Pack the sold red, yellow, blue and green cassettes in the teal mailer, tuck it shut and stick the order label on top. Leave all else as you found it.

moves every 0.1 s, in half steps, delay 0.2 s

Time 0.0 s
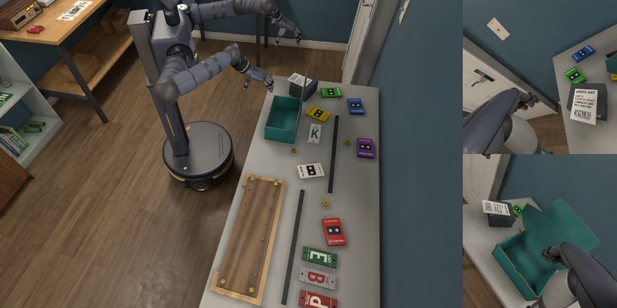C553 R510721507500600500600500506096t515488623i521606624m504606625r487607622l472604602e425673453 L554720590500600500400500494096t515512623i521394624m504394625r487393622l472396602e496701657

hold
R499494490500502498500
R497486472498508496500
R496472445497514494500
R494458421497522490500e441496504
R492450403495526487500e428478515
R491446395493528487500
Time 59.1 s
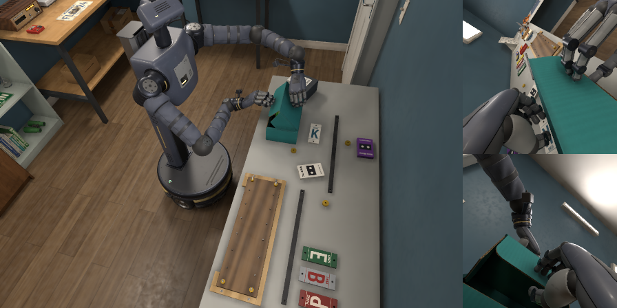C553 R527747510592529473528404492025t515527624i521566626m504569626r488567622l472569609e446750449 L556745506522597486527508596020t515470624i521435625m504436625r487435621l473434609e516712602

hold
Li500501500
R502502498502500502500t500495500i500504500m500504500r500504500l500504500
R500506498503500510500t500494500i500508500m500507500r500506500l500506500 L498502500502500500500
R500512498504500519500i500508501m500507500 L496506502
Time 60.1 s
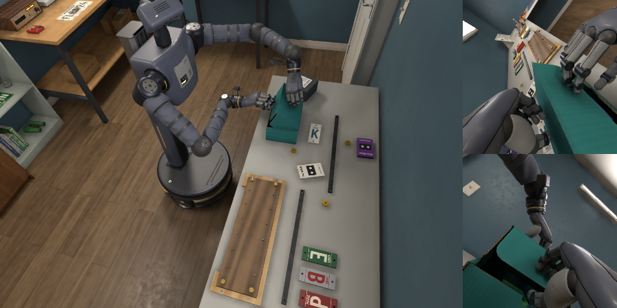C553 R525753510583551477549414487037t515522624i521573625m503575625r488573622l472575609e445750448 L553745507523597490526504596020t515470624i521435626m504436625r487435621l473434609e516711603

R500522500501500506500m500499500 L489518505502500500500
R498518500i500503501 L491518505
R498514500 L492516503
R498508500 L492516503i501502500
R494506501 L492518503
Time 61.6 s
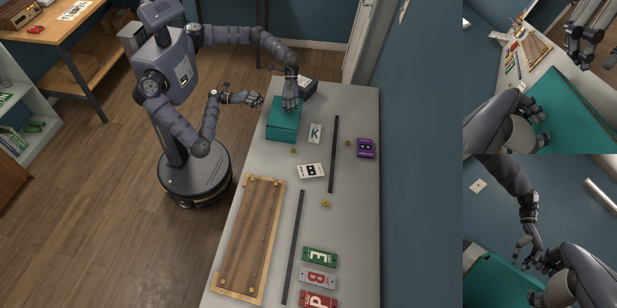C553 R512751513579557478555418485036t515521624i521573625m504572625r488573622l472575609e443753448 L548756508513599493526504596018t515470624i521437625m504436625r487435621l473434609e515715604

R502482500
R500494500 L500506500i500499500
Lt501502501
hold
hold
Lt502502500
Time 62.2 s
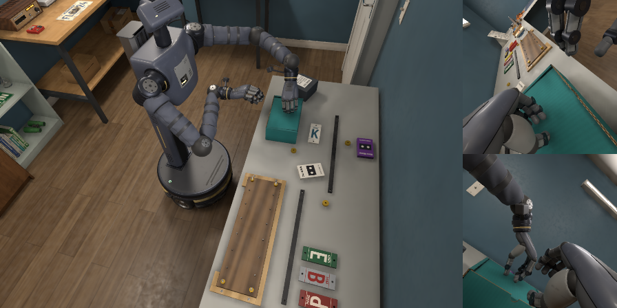C553 R512745513579557478555418485036t515521624i521573626m504572625r488573622l472575609e445750449 L547758508513599493526503596019t514470625i521436625m504436625r487435621l473434609e515716604

R502502500
hold
hold
Lt502503501
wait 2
R504500478497490508500t500502500i500498500r500497500l500497500 L500492502
R505498452492480517500t501509499i500495499m500498500 L502476504t503503501
R506496420487466527500t500503500i500498500m500499500e442424378 L503456508494496499500t501500500
R506494398484452537500t500510498i500494499m500497499e412384352 L502448518488488501500t499503499i500496500m500496500r500496500l500495500
R503492390484448541500t499497500i500500501m500498500e391364362 L506460539476478500500i500495500m500495500r500495500
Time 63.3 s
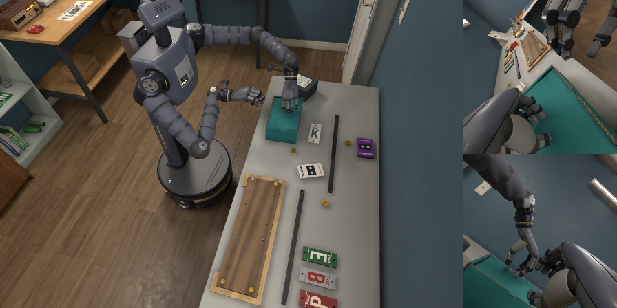C553 R513745509577562482561421492032t515524624i521570625m504572625r488571622l472573609e442747441 L548755509513599493526503596022t516473625i521436625m504436625r487435621l473434609e515715605

R503492396486450541500i500501500e396362399 L510478557468470499500l500496500
R505490414489458533500t500495501e418384437 L512490560468470501500
R505490434492468523500e447406466 L509496547472476501500
R506496442494474521500 L506500537478480500500
R506498444494476521500 L507500535480480500500
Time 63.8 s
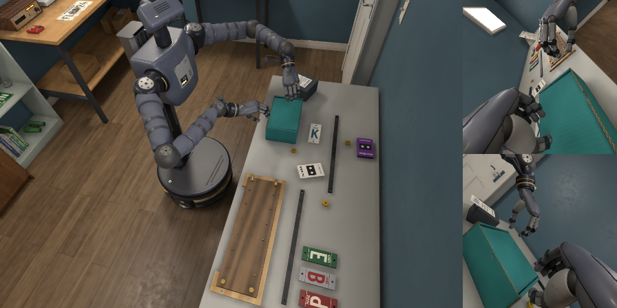C553 R514744483555584501579448533029t515525624i521569625m504569625r488570622l472572609e418714410 L550746519517595474506525597029t516475624i521431625m504431625r487430621l473429609e509716624

R503498450494476519500e494408501 L507500535480482500500
R502496458494480516500e499408508 L507500533482484500500
R504496464495484514500e505436511 L505500527484486500500
R506498464495486514500 L504500522486488501500
R503498466495484514500 L504500522486488501500
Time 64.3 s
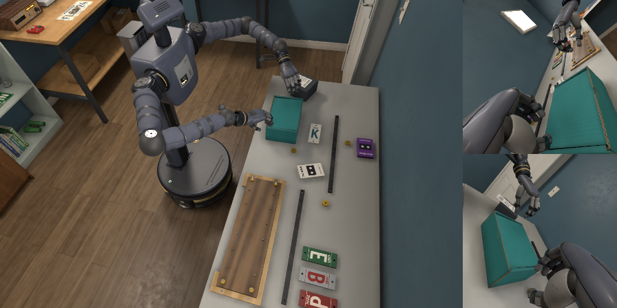C553 R514744469538592506576465554030t515525624i521569625m504569625r488570622l472572609e413690409 L552746528523588459489544589030t516475624i521431625m504431625r487430621l473429609e501719638

R501498468495484512500 L504500522486488501500
R501500470495484512500 L504500522486488499500
R503498470495484514500 L504500522488488499500
R503498470495484514500 L504500522488488501500
R503500470495484512500 L504500521488488501500
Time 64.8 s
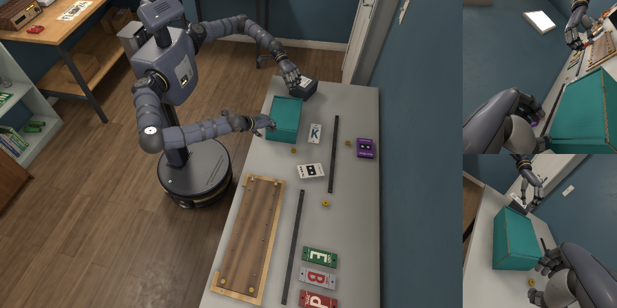C553 R515743459526596506571476566030t515525624i521569625m504569625r488570622l472572609e414690409 L553745534529582450479556580030t516475624i521431625m504431625r487430621l473429609e495719646

R501500470495484512500 L502500520488488501500
R503498472495486512500 L502500520488488499500
R503498472495486512500 L502500520488488499500
R503500470495486512500 L500500516488490501500e479524512
R503500470495486512500 L502500516488490501500e471554507
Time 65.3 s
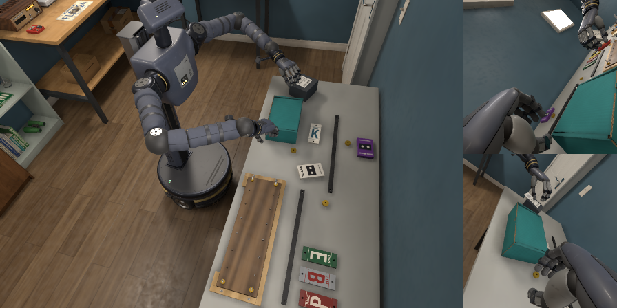C553 R515743451514599504563488577030t515525624i521569625m504569625r488570622l472572609e419692410 L554745540535576445470565570030t516475624i521431625m504431625r487430621l473429609e490718651

R503498470495486512500 L504502519488490501500e463570504
R503498470495484512500 L504500522486488499500e460578498
R503500472495486512500 L504500522488488499500e458572498
R502500484497492508500 L504500517494492499500e474542495
R501500494 Le492514497
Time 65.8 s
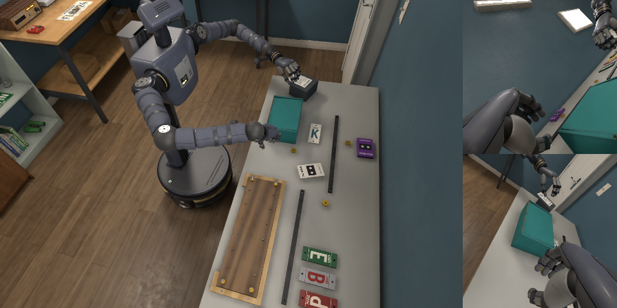C553 R516743443503600501552498586030t515525624i521569625m504569625r488570622l472572609e426692413 L555745545541569440464573558030t516475624i521431625m504431625r487430621l473429609e481731653

hold
hold
hold
hold
R498498500
R498498500
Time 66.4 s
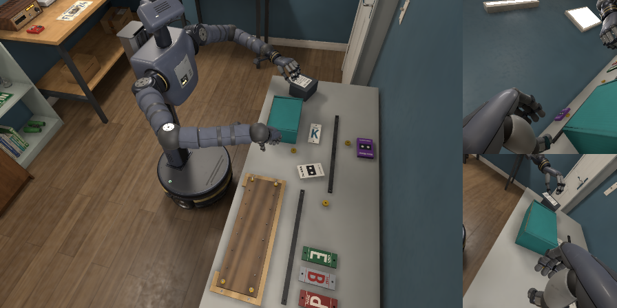C553 R516743440500600500549500587030t515525624i521569625m504569625r488570622l472572609e429692415 L556745547543567439462574555030t516475624i521431625m504431625r487430621l473429609e478737652

hold
hold
B500500502
B501500512
B502500529
R502500504 B503500546
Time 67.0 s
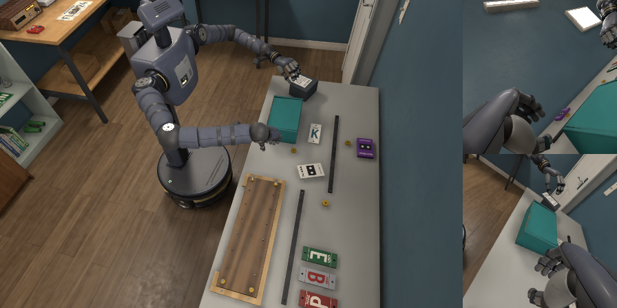C553 R516743441500600500548500588030t515525624i521569625m504569625r488570622l472572609e429692415 L556745548543567440462574555030t516475624i521431625m504431625r487430621l473429609e478737653

R503500506 L501502506 B504500556
B505500559
B504500554
B503500543
B502500526
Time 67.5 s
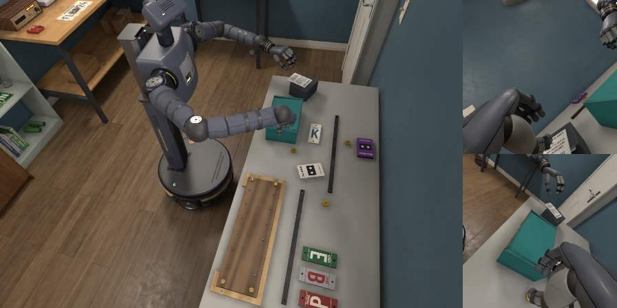C553 R536743465500600500531500595030t515525624i521569625m504569625r488570622l472572609e452692422 L555745577554567449452574547030t516475624i521431625m504431625r487430621l473429609e461736664

hold
R498500496 L501498494
L501498494500500500500
hold
hold
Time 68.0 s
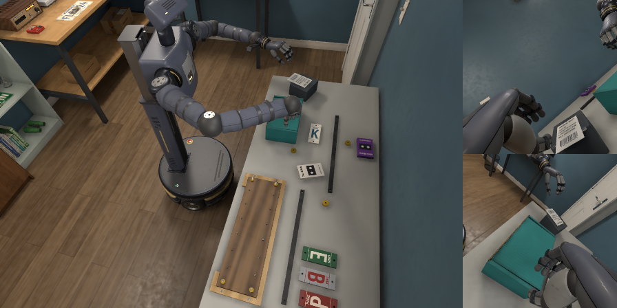C553 R541743474500600500525500597030t515525624i521569625m504569625r488570622l472572609e464692427 L553745587557567452449574543030t516475624i521431625m504431625r487430621l473429609e451737669

L502514500498500498500t499498500i500502500m500502500r500502500l500502500e498510496
L503530494t500497500i500501500m500501500e497518492
L505542490496502498500t501489498i499505499m500503499l500501500e499522488
L507550493496502496500t500497500i500501500m500501500e494542477
L509554493496500496500t499503500e483578454
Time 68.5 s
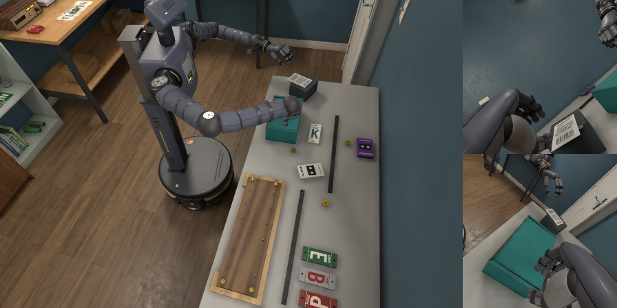C553 R541743473500600500525500597030t515525624i521569625m504569625r488570622l472572609e464692426 L553749585558566451450575543026t515473624i521432625m504432625r487432621l472430609e451739668

L509556489496500496500t499505501e478596435
L514548485496500496500
L520532480
L524516478
L522506482
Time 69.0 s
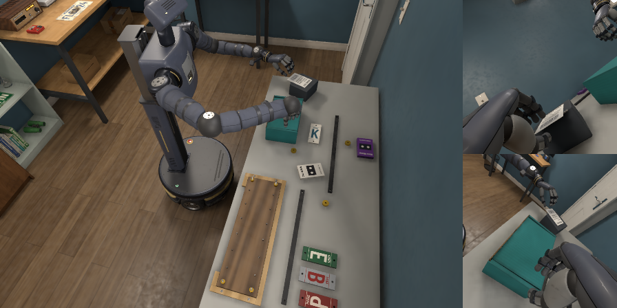C553 R541743473500600500525500597030t515525624i521569625m504569625r488570622l472572609e464692426 L557762582559562448453579540025t515473624i521433625m504433625r487432621l472430609e448758655

L518500486t500496500i500504500m500505500r500504500l500505500
L513498487
L509498493t500496500i500504500m500505500r500505500l500505500
Lt500496500i500504500m500505500r500505500l500505500
Li500504500m500505500r500505500l500505500
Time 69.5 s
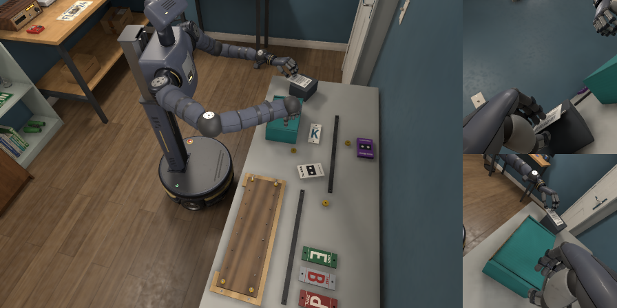C553 R541743473500600500525500597030t515525624i521569625m504569625r488570622l472572609e464692426 L562764578560562449453579540018t515470624i521436625m504437625r487435621l472434609e453760650

Lt500496500i500505500m500505500r500505500l500506500
Lt500496500i500505500m500505500r500505500l500506500
L500500500t500496500i500505500m500505500r500505500l500506500
Lt500496500i500505500m500503500r500505500l500505500
Lt500499500i500505500m500500499r500505500
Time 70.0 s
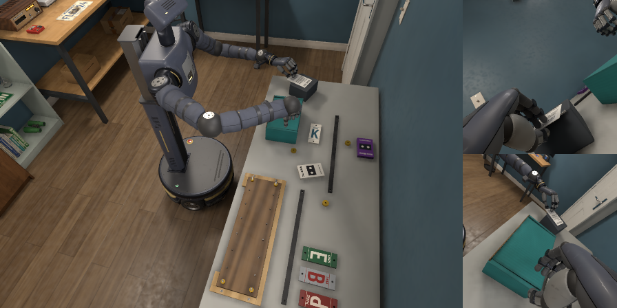C553 R541743473500600500525500597030t515525624i521569625m504569625r488570622l472572609e464692426 L562764578560562449453579540006t515465624i521443625m504444626r487443621l472443609e454760650

Lt500495498i499502499m500503498r500505500l500503500
Lt501492497i499503498m500504498
Lt501490497m500504499r500501500l500503500
Lt501491498i500503499r500502499
Lm500504499
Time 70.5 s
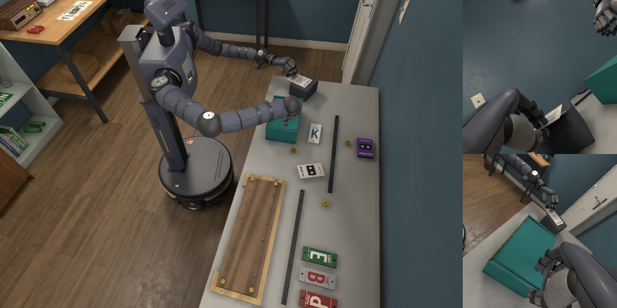C553 R541743473500600500525500597030t515525624i521569625m504569625r488570622l472572609e464692426 L562763578560561449454579540003t515464624i521446625m504445625r487449622l472449610e453760650

Lt501492498i500505499m500505498r501503499
Lt501491497i500505498
Lt501490497i500505498
L502500498t501489496i499505497m501506497
L502492498t501488496i499506498
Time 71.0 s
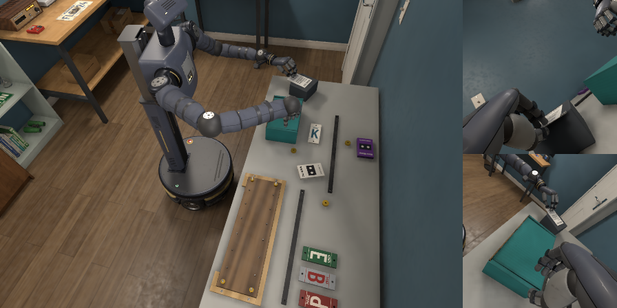C553 R541743473500600500525500597030t515525624i521569625m504569625r488570622l472572609e464692426 L562763578560561449454579540001t515462624i521447625m504446626r487449622l472450610e453760650

L502484498
L504476496t501488496i500507498m500505498r500504498
L504466496t502487495i500507497
L504460496t502486495i499508497m500505498r501504498e518468520
L504454496t502486494i499509496m500506497r500501500e515480510
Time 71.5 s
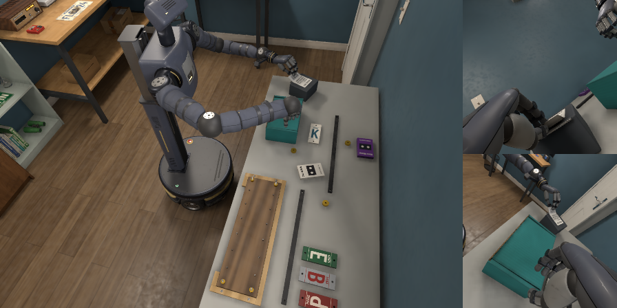C553 R541743473500600500525500597030t515525624i521569625m504569625r488570622l472572609e464692426 L563759577560562449453579540000t515459623i521448625m504448625r487451621l472450610e456756653

L502448496t502486494i499510495e510494499
L502442498t502485494i499511495m500506497e507508487
L498438500498500500500t502484494i499512495r500501500e504516482
L488432501496502498500t502483493m501507497e500522480
L481438490491504491500t503482492i500513494e493536467
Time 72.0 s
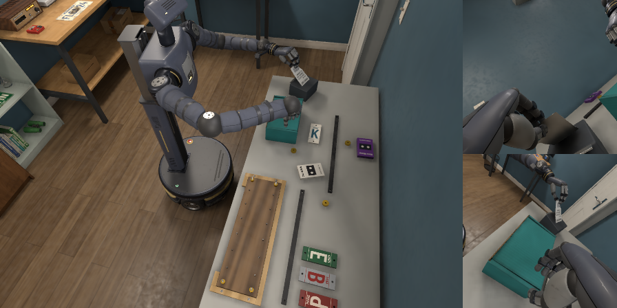C553 R541743473500600500525500597030t515525624i521569625m504569625r488570622l472572609e464692426 L564745576560562449453579540000t515458623i520448625m504448625r487453621l472450610e460752654

L476452463478506478500t503481492i500514494m501508496r501501500e488544459
L474470441469506471500t503480491i500515493e485548452
L479486432467502472500t503479490r500501499e481574412
L483496426466498474500e469598354
L482498418466492478500e459590329
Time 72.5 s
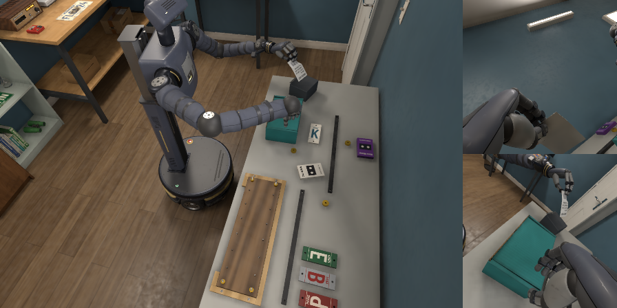C553 R541743473500600500525500597030t515525624i521569625m504569625r488570622l472572609e464692426 L558731567566541437469591527000t516458623i523449625m505448625r488454621l472450610e458761645

L477498409467484485500t501478490m500510495e451564328
L476500403471476493500e443542329
L476502397481472506500e463518388
L476502397490470515500e502500464
L473500405500470520500e538490502
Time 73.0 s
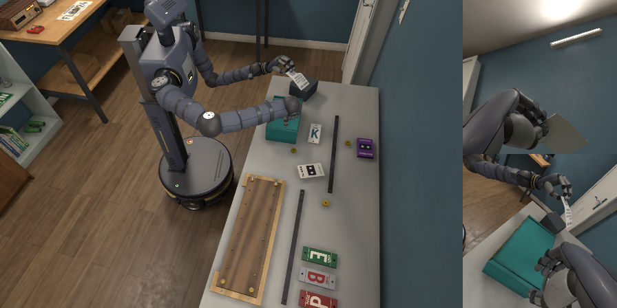C553 R541743473500600500525500597030t515525624i521569625m504569625r488570622l472572609e464692426 L553730542579513439480598495000t517458623i525449625m504448626r488455620l472450610e447781602

L475508409515474530500e557482498
L475514409526480537500e570472479
L473514409538484538500i495515493m501511494e590460469
L474514417545488537500e587452455
L480512438537492530500e565456454
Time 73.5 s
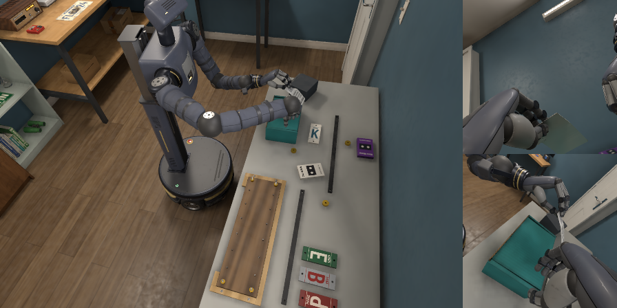C553 R541743473500600500525500597030t515525624i521569625m504569625r488570622l472572609e464692426 L546732517584539463457590498000t516458623i524449625m503448626r488455620l472450609e456778595

L486508462524496521500e545466468
L493502485511498509500e524482486
L498500498
hold
L500500500500500500500
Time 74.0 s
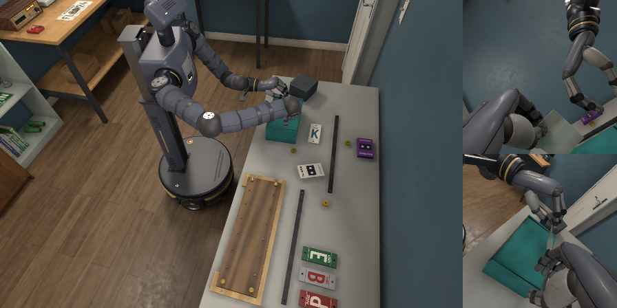C553 R541743473500600500525500597030t515525624i521569625m504569625r488570622l472572609e464692426 L542735505576561480441579516000t515458623i517448625m502451624r488455620l472450609e472768586

Lt502482493i503513495m503506496r500500501
L500508500t501488496i503510496m502505497r500499501
L498520502t500492498i503508497m501504498
R502502504 L489530505t498495498i501507497m500503498
R507504515 L481534506t498496499i500506498
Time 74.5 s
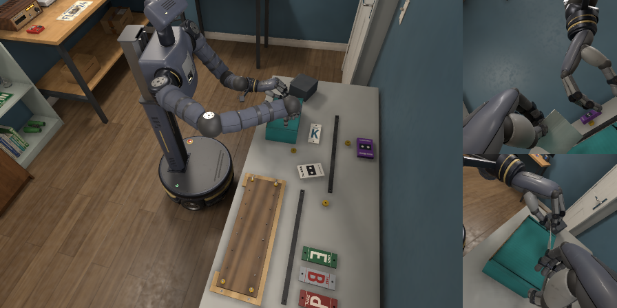C553 R541743473500600500525500597030t515525624i521569625m504569625r488570622l472572609e464692426 L542737505576561480441579516000t516458623i519447625m504450625r488454621l472450609e471768586

R515510534 L477536508t498496498i500505498m501503498r500499500
R521518550 L475536510t498497499i500504499m501502499
R526522561500502500500 L477536508t498497499r500499501e480514518
R528522563 L481536504t499498499i500504498m500501499r500499501e482512516
R526522561 L486536503m500501500e482510514
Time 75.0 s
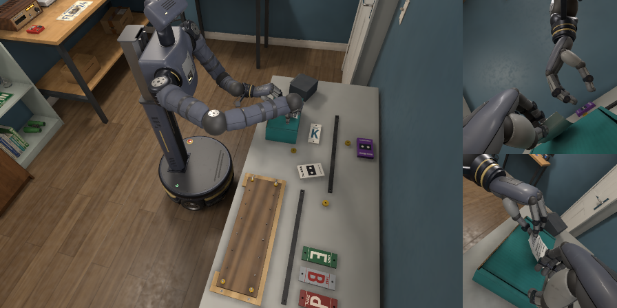C553 R545746482499600500525500597030t515525624i521569625m504569625r488570622l472572609e468693430 L536746507576561479441579516000t515460624i521448625m504449625r488453621l472450609e465773590

R522522557 L490534503t499498499i500502499m500501500
R517522548500500498500 L494528503t500499500i500500501m500501500
R514522542e519508526 L498518502t500501500i500498501m500500499r500499500l500499500
R513520533e516504524 L498508500t500502500i500497500m500498499r500498500l500497500
R509522527 Lt500503500i500496500m500496500r500496500l500496500
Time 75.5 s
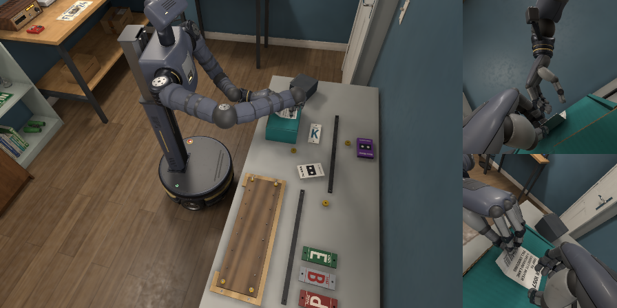C553 R551752497500600500526500597030t515525624i521569625m504569625r488570622l472572609e476696440 L533755508576561479441579516000t515462624i521448626m504449625r488452622l472450609e461776593

R504524517 L500500500t500505500i500494500m500494500r500494500l500495500
R501520506 Lt500513500i500488500m500487501r500483500l500484500
R500512502 L502498498t500513500l500486500
R498504502 L502496498t499512500
R492496503 L502498500l501496500
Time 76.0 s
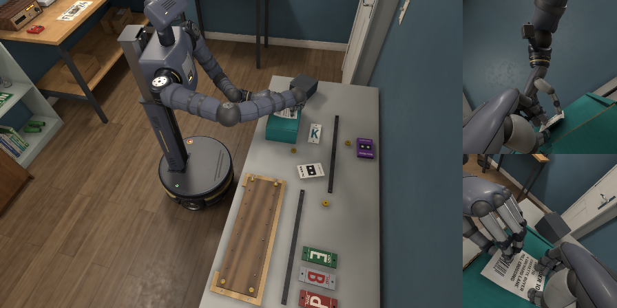C553 R553757502500600500526500597030t515524624i521569625m504569625r488570622l472572609e479698444 L533756507576561480441579516017t516470624i521438625m504438625r488439621l472438610e460776594

R483488504 L504498500
R475490506 L504498500
R471502507 L502498500t499504501
R479516506 L502500500t499503501
R492520503 Lt499502501
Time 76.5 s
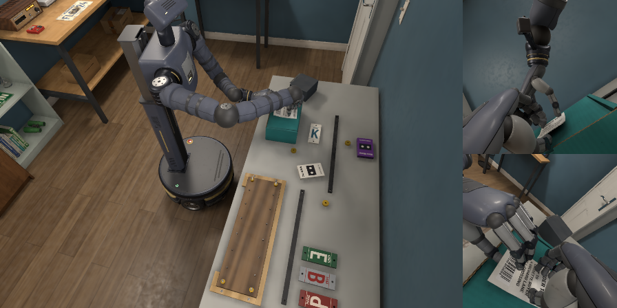C553 R549756503500600500526500597030t515524624i521569625m504569625r488570622l472572609e478697442 L534754507576561479441579516028t516477624i521434625m504434625r488433621l473431610e461776593

R498516500 Lt499501501
R498516500
L500502500t499500500
L496502502
Rm501501501 L494500501t499500500
